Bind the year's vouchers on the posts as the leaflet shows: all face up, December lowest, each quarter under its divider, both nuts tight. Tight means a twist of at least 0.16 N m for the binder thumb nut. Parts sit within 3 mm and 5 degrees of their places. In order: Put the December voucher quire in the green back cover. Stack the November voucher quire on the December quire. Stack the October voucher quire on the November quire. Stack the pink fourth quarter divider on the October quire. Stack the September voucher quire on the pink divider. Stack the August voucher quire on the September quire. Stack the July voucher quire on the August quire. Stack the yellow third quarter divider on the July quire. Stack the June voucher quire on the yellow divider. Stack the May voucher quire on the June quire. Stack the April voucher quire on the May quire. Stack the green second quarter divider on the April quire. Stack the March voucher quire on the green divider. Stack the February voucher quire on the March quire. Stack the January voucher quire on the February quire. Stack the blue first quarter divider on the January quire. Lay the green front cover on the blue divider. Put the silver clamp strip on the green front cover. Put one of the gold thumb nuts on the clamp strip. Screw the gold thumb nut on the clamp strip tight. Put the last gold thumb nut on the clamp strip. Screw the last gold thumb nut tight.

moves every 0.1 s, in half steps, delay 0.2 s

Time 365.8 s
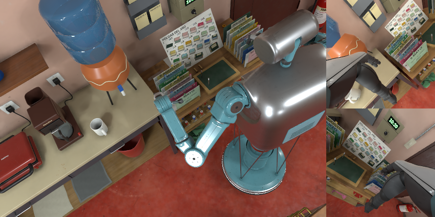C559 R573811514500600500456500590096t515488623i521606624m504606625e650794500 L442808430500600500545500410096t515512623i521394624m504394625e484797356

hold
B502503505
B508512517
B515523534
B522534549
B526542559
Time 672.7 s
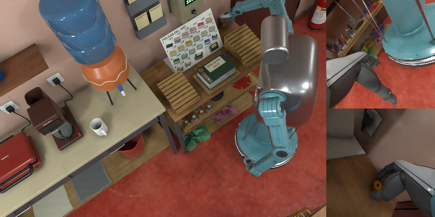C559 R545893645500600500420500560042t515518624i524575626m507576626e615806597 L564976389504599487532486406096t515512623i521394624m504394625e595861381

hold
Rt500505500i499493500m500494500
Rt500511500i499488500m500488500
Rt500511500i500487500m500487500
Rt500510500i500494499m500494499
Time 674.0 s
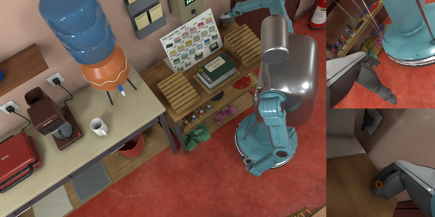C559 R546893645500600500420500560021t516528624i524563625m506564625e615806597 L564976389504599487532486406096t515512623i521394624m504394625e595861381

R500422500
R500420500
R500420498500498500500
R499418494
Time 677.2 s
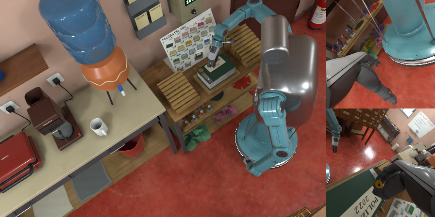C559 R515855525501600500441500419021t515528624i524563625m506565625e584810593 L564976389504599487532486406096t515512623i521394624m504394625e595861381

R464522439498472500500
R479536466500484500500
R493540489
R500532498
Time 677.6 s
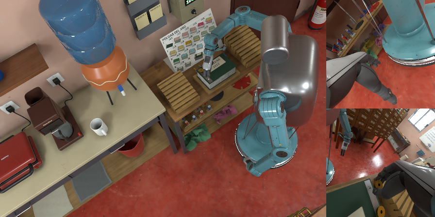C559 R507859510501600500462500408021t515528624i524563625m506565625e566814583 L564976389504599487532486406096t515512623i521394624m504394625e595861381

R500520500500500502500
hold
hold
hold
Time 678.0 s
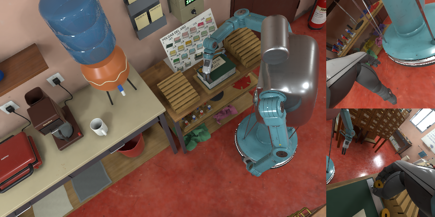C559 R506865510500600500463500407021t515528624i524563625m506565625e565817581 L564976389504599487532486406096t515512623i521394624m504394625e595861381

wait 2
R502502500
R504504500
R506504499
R506504499
R504506500
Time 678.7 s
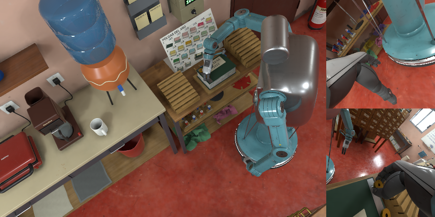C559 R506865510500600500463500407021t515528624i524563625m506565625e566818581 L564976389504599487532486406096t515512623i521394624m504394625e595861381

R500506500
R498506500
R500506500
R500506500
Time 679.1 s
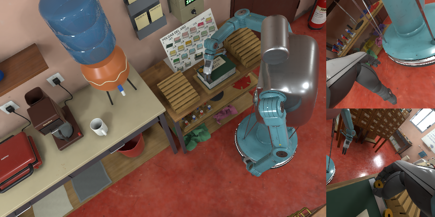C559 R507866510500600500463500407021t515528624i524563625m506565625e566818581 L564976389504599487532486406096t515512623i521394624m504394625e595861381

R500504500
R500504500
hold
R500502500
